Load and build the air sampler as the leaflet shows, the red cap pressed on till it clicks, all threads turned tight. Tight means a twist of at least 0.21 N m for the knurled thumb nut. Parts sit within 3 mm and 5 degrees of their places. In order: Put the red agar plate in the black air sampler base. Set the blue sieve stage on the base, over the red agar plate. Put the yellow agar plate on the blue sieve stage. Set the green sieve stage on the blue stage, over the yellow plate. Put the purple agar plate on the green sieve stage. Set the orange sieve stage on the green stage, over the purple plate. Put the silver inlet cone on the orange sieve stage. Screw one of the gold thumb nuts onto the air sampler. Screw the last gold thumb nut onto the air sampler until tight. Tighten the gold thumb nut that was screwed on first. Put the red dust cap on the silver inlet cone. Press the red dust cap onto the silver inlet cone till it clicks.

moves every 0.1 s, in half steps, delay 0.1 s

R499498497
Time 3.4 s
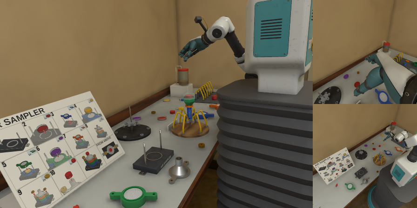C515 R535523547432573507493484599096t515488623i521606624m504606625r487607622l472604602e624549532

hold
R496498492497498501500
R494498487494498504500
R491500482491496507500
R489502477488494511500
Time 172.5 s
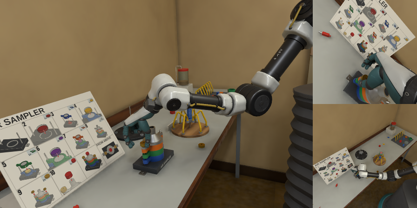C515 R477585432500600500404500528040t514515625i524570626m507570626r490540566l478539559e578553438

R486496540t500508499
R488496540t496507499
R490498530
R495498513t495501500
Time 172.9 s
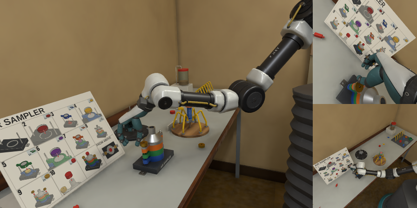C515 R473584438500600500404500529030t520525624i524570626m507570626r490540566l478539559e575550442

Rt497499500
hold
hold
hold
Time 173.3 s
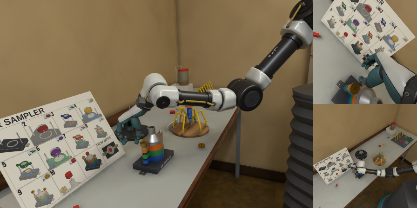C515 R472585440500600500404500529030t515525624i524570626m507570626r490540566l478539559e574550443

R504484499t500497501i500502500m500502500
R504468499
R503442499t500498500
R508424501t500495500i500504500m500504500
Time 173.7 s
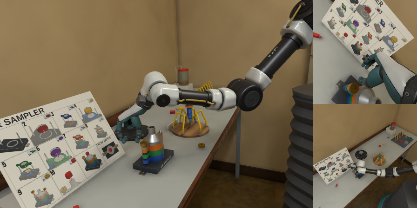C515 R472582440500600500404500528034t515522625i524571626m507572626r490540566l478539559e574550443

R532418511500504500500i500505500m500504500
R560424521500506500500
R586446532500508500500
R601468537501508498500
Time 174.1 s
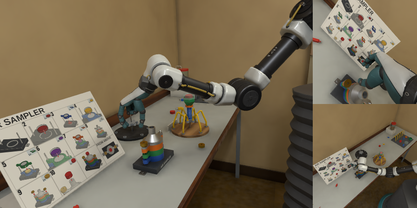C515 R477568442499600500405500531043t515518625i524576626m507576626r490540566l478539559e575550445

R609488540501508498500
R610494542501508498500
R610498544501508498500
R611498547501506498500
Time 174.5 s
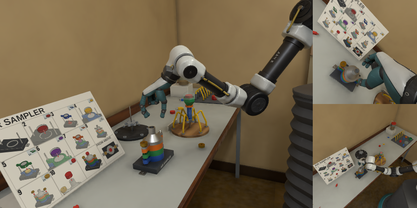C515 R497564450499600500407499536043t515518625i524577626m507576626r490540566l478539559e586559456

R608500548501506498500
R608506550501506498500
R602522548501506498500
R595542543501506498500
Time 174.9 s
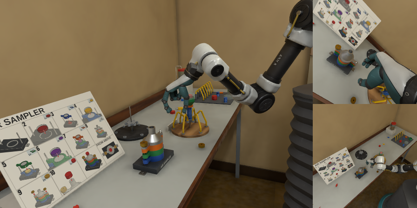C515 R519564459499600500408499540043t515518625i524577626m507576626r490540566l478539559e602563475

R581566534498508499500
R567582527498508499500
R554594521501508498500
R543598517501508498500
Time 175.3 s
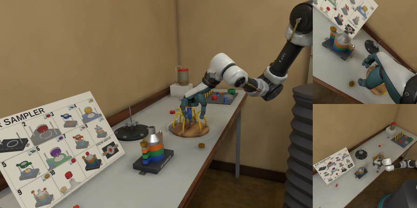C515 R535577467499600500410500544043t515518625i524577626m507576626r490540566l478539559e622557496

R528594510
R515580505
R506558500
R503540499
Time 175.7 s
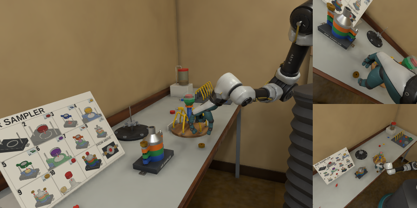C515 R542595470500600500412500547044t515518625i524577626m507576626r490540566l478539559e636560492

R499522497
R499512497
hold
hold
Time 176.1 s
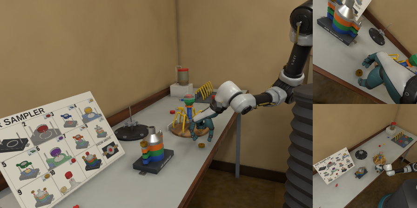C515 R542601470500600500412500547044t515518625i524577626m507576626r490540566l478539559e638561489

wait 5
R497498497
hold
hold
hold
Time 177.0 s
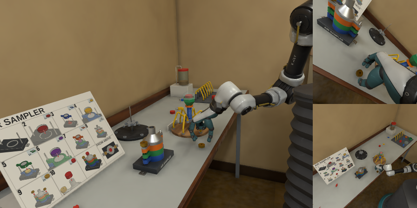C515 R542602470500600500412500547044t515518625i524577626m507576626r490540566l478539559e638561489

R499508497
R497516497
R497522497
R499524496
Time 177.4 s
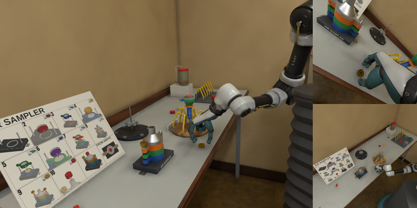C515 R541604470500600500412500547044t515518625i524577626m507576626r490540566l478539559e638562488

R501522496
R499518497
hold
hold
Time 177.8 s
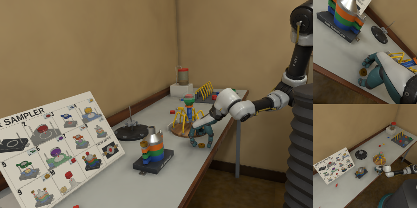C515 R541608470500600500412500547044t515518625i524577626m507576626r490540566l478539559e639563485

hold
R501498498t500508500i500493500m500493500
Rt500514500i500487500m500487500
Rt500514500i500486500m500487500
Rt501504499i499497499m500498499
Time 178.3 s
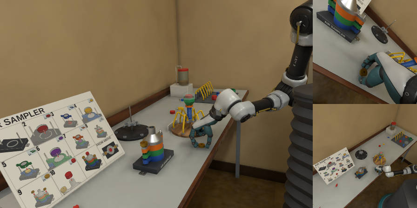C515 R541609470500600500412500547026t515527625i524568626m507567626r490540566l478539559e639563485

Rt501510497i499496498m499497498r500501498l500500499
Rt502518494i499494497m499493496r500500497l501500497
Rt502521493i499490497m499489496
Rt501518494r500500497
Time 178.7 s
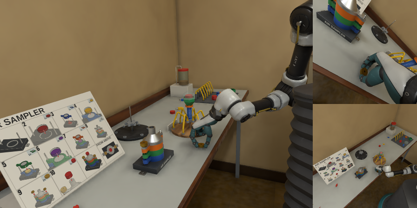C515 R541609470500600500412500547020t515531624i524565625m506566625r490540564l479539557e639563485

Rt500511496i499493498m500492497r500500497l501501498
Rt500511497l501500498
Ri499494499r500500497l500500498
Rt501513497i499495499l500500498
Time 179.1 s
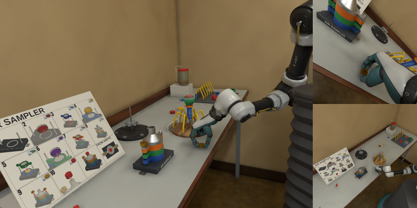C515 R541609470500600500412500547019t514530624i524564625m506566625r490540561l479540555e639563485

R499490497
R499478497r500501497l500501498
R499460497
R497442497500498500500
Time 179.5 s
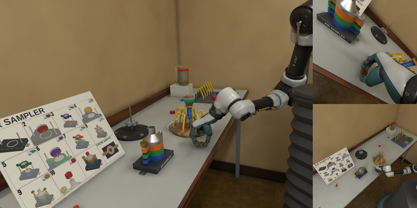C515 R541606470500600500412500547019t514530624i524564625m506566625r490540558l479540553e639563486

R489422494501494498500
R478404490499488496500r499501499l500501499
R469392487499482496500t502515495i499494498m500492497
R463388485499478496500t502517494i499493498m500491497r499502499
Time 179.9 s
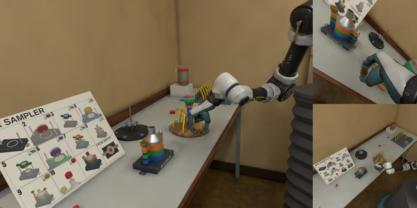C515 R539590469502600500409502542019t514530624i524564625m506566625r490541557l478541551e632559493

R455398482500472494500t502519493i499492497m499490496
R447416482498466493500m499489496
R440442479498462493500t502518494
R438470478498460495500
